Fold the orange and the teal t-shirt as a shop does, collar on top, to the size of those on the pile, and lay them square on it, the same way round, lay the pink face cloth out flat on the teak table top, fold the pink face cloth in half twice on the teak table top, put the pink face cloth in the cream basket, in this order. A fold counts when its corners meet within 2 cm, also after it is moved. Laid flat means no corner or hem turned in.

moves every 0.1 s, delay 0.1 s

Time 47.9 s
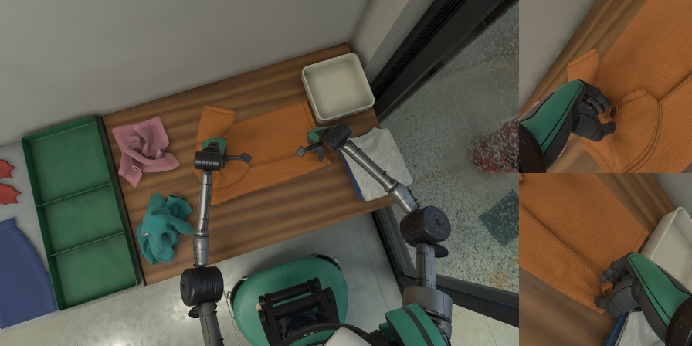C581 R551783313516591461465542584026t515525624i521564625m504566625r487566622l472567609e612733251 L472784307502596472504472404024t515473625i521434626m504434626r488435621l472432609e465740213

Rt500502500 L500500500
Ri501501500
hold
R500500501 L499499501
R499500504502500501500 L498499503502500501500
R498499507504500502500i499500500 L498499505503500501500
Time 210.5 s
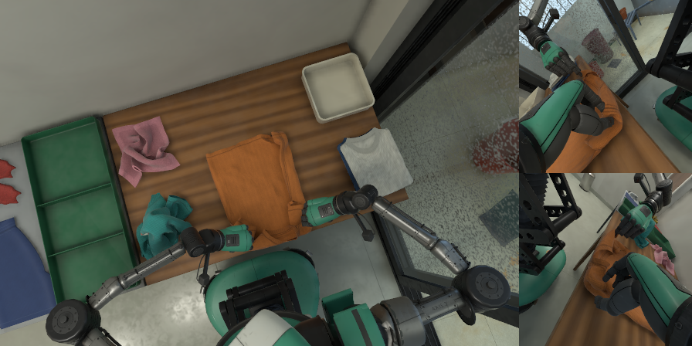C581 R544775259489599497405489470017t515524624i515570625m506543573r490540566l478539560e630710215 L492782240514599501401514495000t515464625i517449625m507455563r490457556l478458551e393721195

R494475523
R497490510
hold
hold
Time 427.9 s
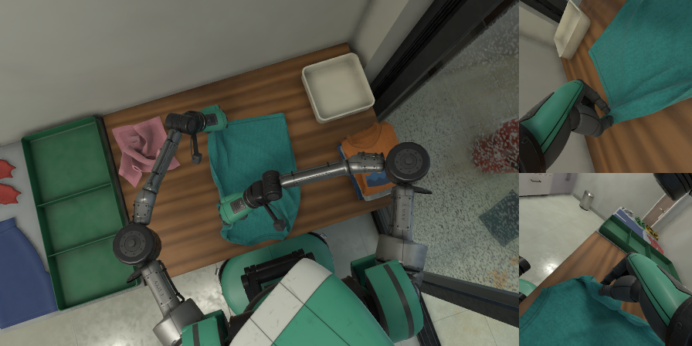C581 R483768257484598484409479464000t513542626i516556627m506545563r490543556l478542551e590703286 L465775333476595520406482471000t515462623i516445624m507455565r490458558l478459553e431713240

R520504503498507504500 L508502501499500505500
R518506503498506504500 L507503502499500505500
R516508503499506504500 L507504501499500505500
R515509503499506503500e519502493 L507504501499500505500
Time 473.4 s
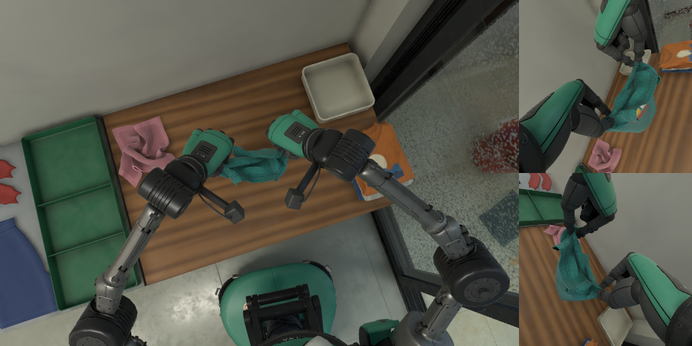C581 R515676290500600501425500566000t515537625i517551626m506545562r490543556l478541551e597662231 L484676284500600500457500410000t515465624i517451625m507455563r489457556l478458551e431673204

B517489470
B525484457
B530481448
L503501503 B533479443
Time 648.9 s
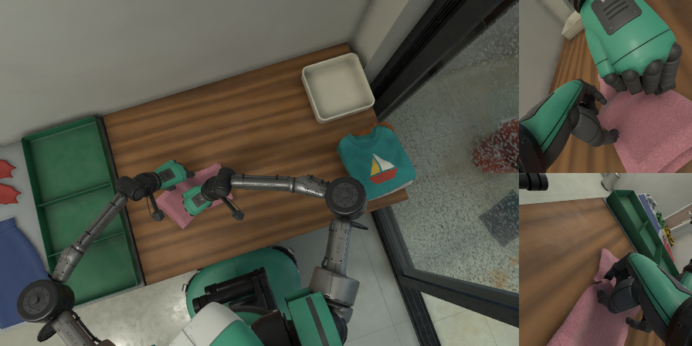C581 R454785270490599513417499444002t515535623i517560623m506544563r490541557l479540552e556711267 L439786290500600501417501445034t515487624i515420625m506456575r490460566l479461559e377718207

R497500498t501509498i501492498r500501499l500501499e497497501 L497501498t500496500i500505500e498497499
R497500498i501491498r500501499 L496501498i500505500
R497499498l500501500 L496501498t500496500i500505500
R497500498t501510497i501490497r500501499 L497501497i500505500
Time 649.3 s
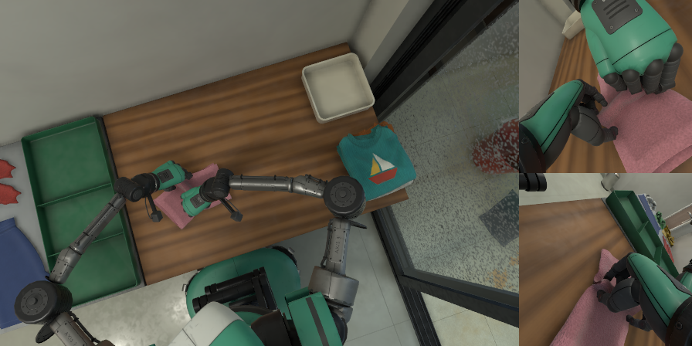C581 R453785270490599513417499444002t515535623i517559624m506545562r490542556l478541551e554710267 L438786289500600501417501444026t515482624i515425626m506457574r490460566l479461559e376717207

R497500498t501511497 L497501498t500497500i500506500
R497500498i501490497 L496501498t500497501i500506500
R497500498 L496501498t500497501i500506500
R497500498t501511497 L496501497t500497500i500506499
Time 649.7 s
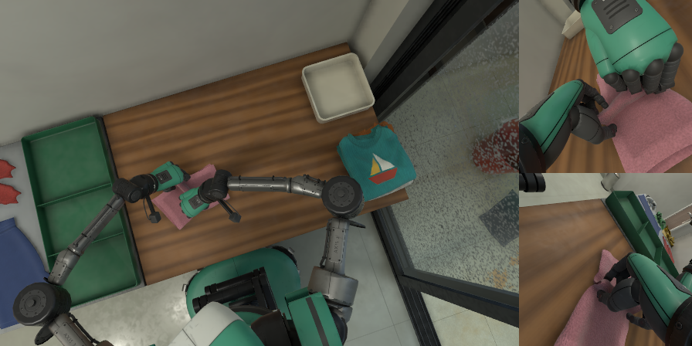C581 R452785269490599513417499444001t515536623i516558624m506545562r490543556l478542551e553710268 L437786288500600501417501444019t515477624i515430626m506457574r490460566l479461559e375717206

R496500498i502489496 L496501498t500496500i500506500
R496500498t502512496 L496502498t500496500i500506500
R497500498 L497501498t500497500i500505500
R497500499t501512496 L497501498t500496500i501507500
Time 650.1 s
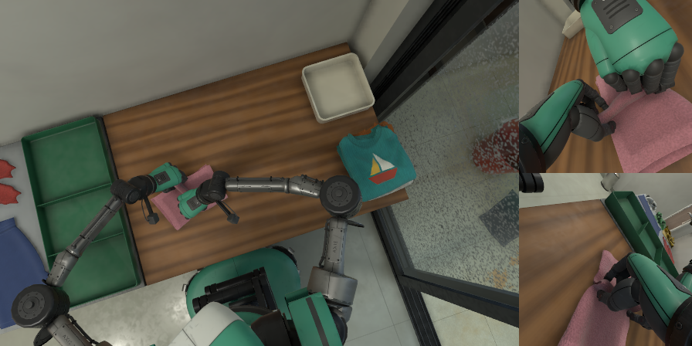C581 R451785268490599513417499444001t515536624i516558624m506545562r490543556l478542551e552710268 L435786287500600501417501444011t515472624i515435626m506457574r490460566l479461559e375717205

R498500499 L497501498t500496500i501507500
Lt500496500i501508499
Lt499495500i501509499
Lt499495500i501509499
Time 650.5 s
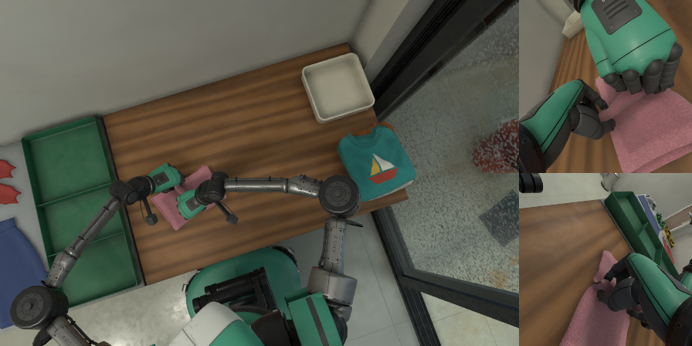C581 R450785268490599513417499444001t515536623i516558624m506545562r490543556l478542551e552710268 L435785287500600501417501444006t516469625i516440626m506457574r490460566l479461559e374717204

Lt499494500i500505499
Lt499493499i500503498
Lt500492498i502511497m500500499
Lt501487496i503517495m500500497r500500498l500500498
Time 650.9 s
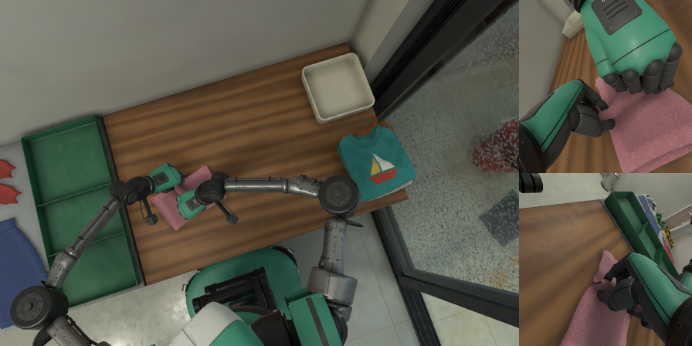C581 R450785268490599513417499444001t515536623i516558624m506545562r490543556l478542551e552710268 L435785287500600501417501444004t515467625i515441627m506456574r490460566l479461559e374717204

Lt501483494i504522493r500500497
Lm500500497l501500497
Lm500500497r500500497
Lm500500497r500500497l501499498
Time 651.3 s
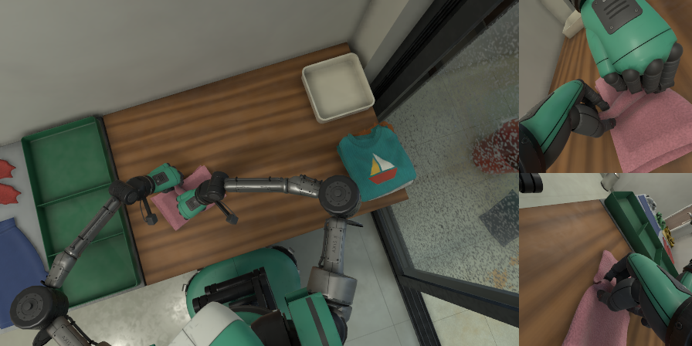C581 R450785268490599513417499444001t515536623i516558624m506545562r490543556l478542551e552710268 L435785287500600501417501444002t517467625i519445627m506456571r490460563l479461557e374717204

R500499500 L500501499m500500497r500500497l500500498
R500496500 L500499499m500500497r500500497l500500498
R500493500 L500495499m500500497l500500498
R500490500 L500491500m500500497r500499497l500499498
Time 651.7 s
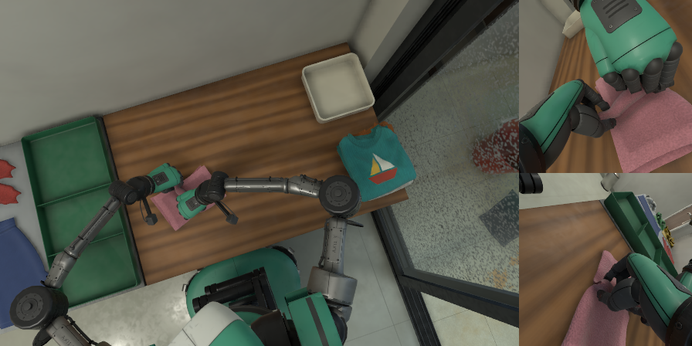C581 R450784268490599513417499444001t515536623i516558624m506545562r490543556l478542551e552710268 L435785287500600501417501444002t518467625i520445627m506456567r491460560l479460554e374717204

R500488500 L500488500m500500497l500499498
R500486500 L500486500m500499498l500499498
R500485500 L500485500m500499498r499499499
R500484500e501490500 L500484500i500519493l500499499
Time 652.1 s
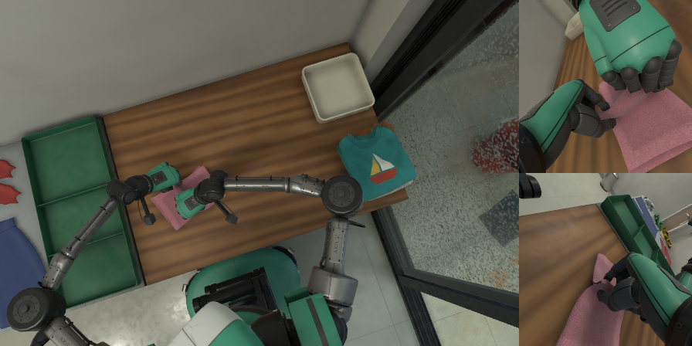C581 R450779268490599513417499444001t515536623i516558624m506545562r490543556l478542551e553708268 L434780287500600501417501444002t518467625i520445627m506456564r491459557l478459552e373716203

R500483500 L500483500r499499499
R500482500 L500482500t499482494r500498499e499490500
R500482500 L500481500
R500482500 L500482500t499480494
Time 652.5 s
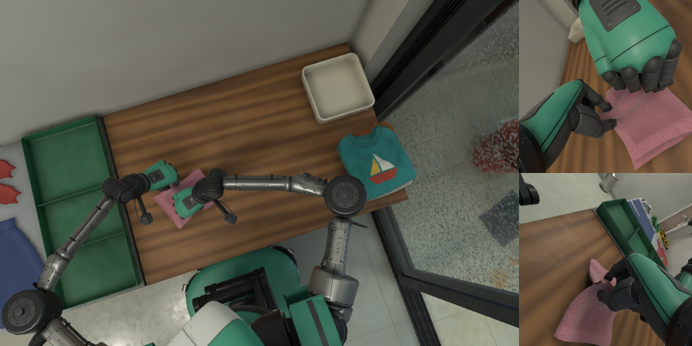C581 R450772268490599513417499444001t515536623i516558624m506545562r490543556l478542551e554704268 L434774287500600501417501444002t518469625i524447626m506455563r490458556l478458551e373713203

R500483500 L500484499
R500484500 L500484500
R500485500 L500485500
R500487499 L501486500
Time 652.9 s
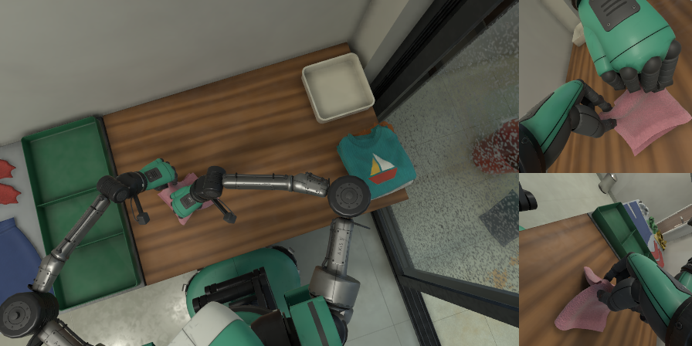C581 R450766268490599513417499444001t515536623i516558624m506545562r490543556l478542551e554702267 L434767287500600501417501444002t518468625i524447626m506455563r490457556l478458551e372710203

R500488500 L501487500
R500490500 L500489500
R500491500 L500492500
hold
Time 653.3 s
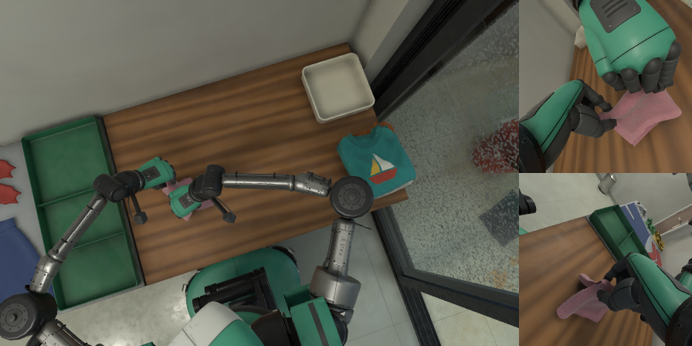C581 R450761268490599513417499444001t515536623i516558624m506545562r490543556l478542551e555700267 L434762287500600501417501444002t518468625i524447626m506455563r490457556l478458551e372708202

hold
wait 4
R500497500 L500497499
R500494500e501493499 L500494499
R500490500 L500490500
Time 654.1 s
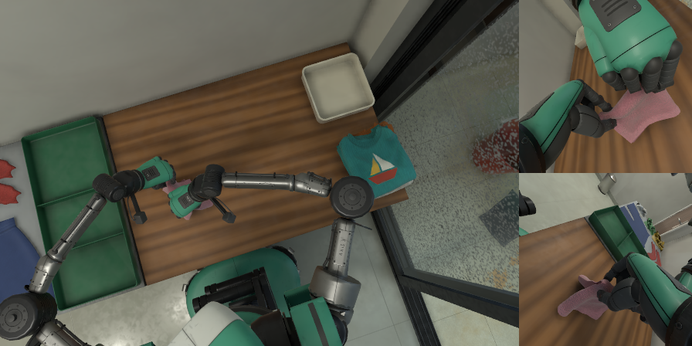C581 R450760268490599513417499444001t515536623i516558624m506545562r490543556l478542551e555700267 L435762287500600501417501444002t518468625i524447626m506455563r490457556l478458551e372708202

R500489500 L500488500
R500488500 L500488500
R500488500 L500488500
R500490500 L500490500e500493500
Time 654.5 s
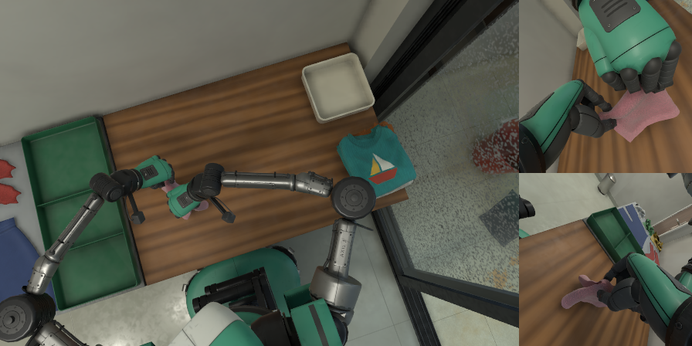C581 R450756268490599513417499444001t515536623i516558624m506545562r490543556l478542551e555697267 L435757287500600501417501444002t518468625i524447626m506455563r490457556l478458551e372707202

R500492500 L500492500
R500495500 L500495500
hold
hold
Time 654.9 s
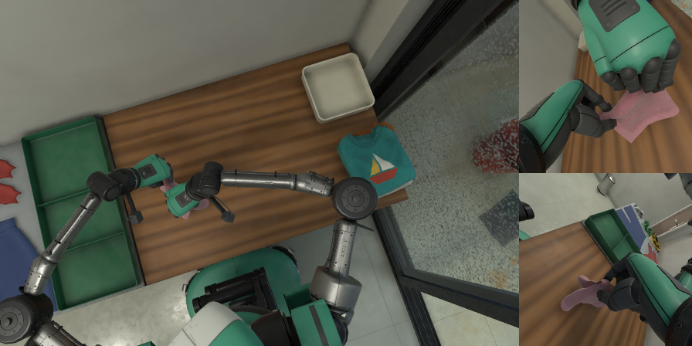C581 R450753268490599513417499444001t515536623i516558624m506545562r490543556l478542551e555696266 L434754287500600501417501444002t518468625i524447626m506455563r490457556l478458551e372704202

hold
hold
hold
hold
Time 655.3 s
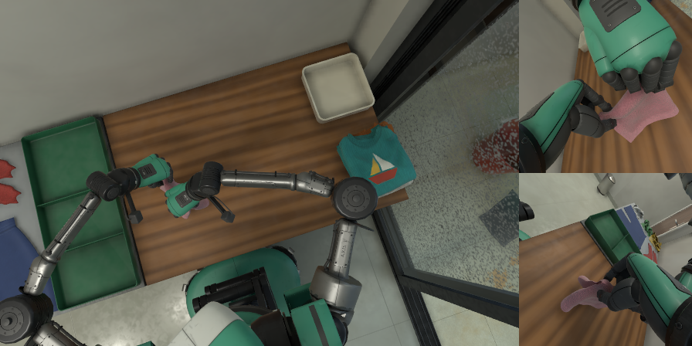C581 R450753268490599513417499444001t515536623i516558624m506545562r490543556l478542551e555696266 L434754287500600501417501444002t518468625i524447626m506455563r490457556l478458551e372704202

hold
hold
hold
hold
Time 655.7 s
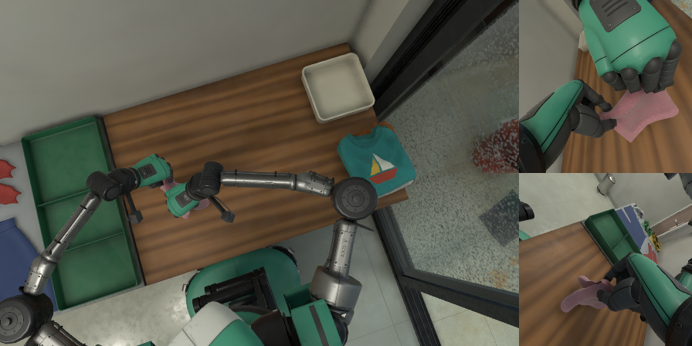C581 R450753268490599513417499444001t515536623i516558624m506545562r490543556l478542551e555696266 L434754287500600501417501444002t518468625i524447626m506455563r490457556l478458551e372704202

hold
hold
hold
hold
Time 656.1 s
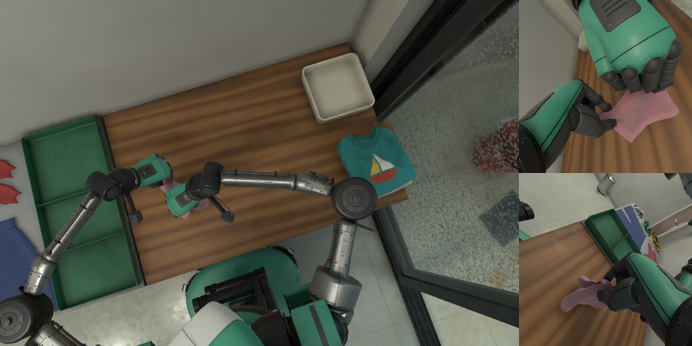C581 R450753268490599513417499444001t515536623i516558624m506545562r490543556l478542551e555696266 L434754287500600501417501444002t518468625i524447626m506455563r490457556l478458551e372705202

hold
hold
hold
R500500499499501503500 L501500499499502502500
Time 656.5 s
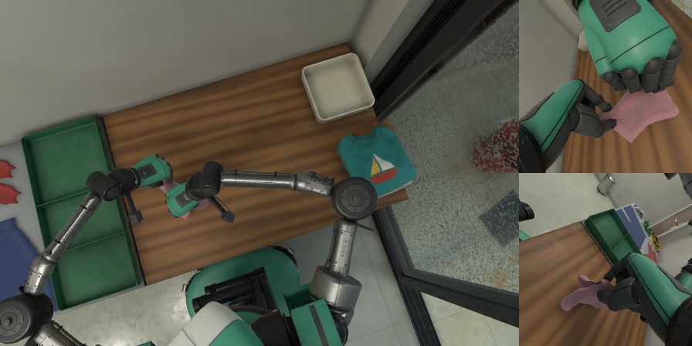C581 R450753268490599513417499444001t515536623i516558624m506545562r490543556l478542551e555696266 L434754287500600501417501444002t518468625i524447626m506455563r490457556l478458551e372704202

R499500499498502505500 L501500499497503504500
R499500498497504507500 L502500500496504507500
R499500498496504508500 L502500500496504508500
R498501497495505510500 L502501499496505510500
